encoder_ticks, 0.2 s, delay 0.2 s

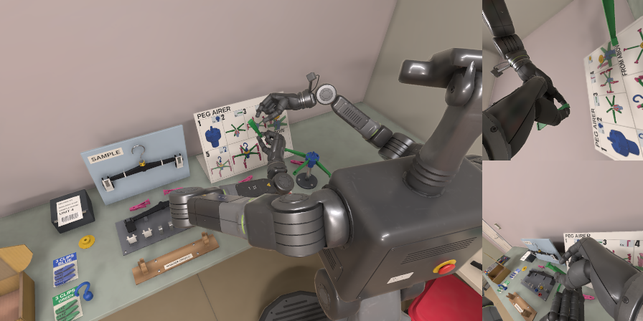R joints 59 11 -45 83 78 -54 43, 516 128 1142, -34 81 -48, 91 41 4, 9, tips 15 29 124, 16 63 126, 6 44 74, -10 40 66, -21 39 60. L joints 55 40 -93 116 -55 -76 38, 513 127 1058, 90 44 -2, -40 79 -46, 0, tips 16 -37 124, 16 -57 125, 7 -45 63, -10 -43 56, -22 -41 51. Torso joints 369. Base. Camera -267 409 1709, 71 -19 -68, -24 -97 1
2716,2178,1532,2988,2939,1439,2535,9,15,29,124,16,63,126,6,44,74,-10,40,66,-21,39,60,2669,2502,989,3365,1424,1181,2481,0,16,-37,124,16,-57,125,7,-45,63,-10,-43,56,-22,-41,51,369,0,0,2048

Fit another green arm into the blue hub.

2712,2156,1510,2989,2887,1451,2606,9,15,29,124,15,64,126,6,44,74,-10,40,65,-21,40,59,2669,2502,989,3365,1424,1181,2481,0,17,-52,119,18,-42,120,7,-45,63,-10,-43,56,-21,-41,51,369,0,0,2048
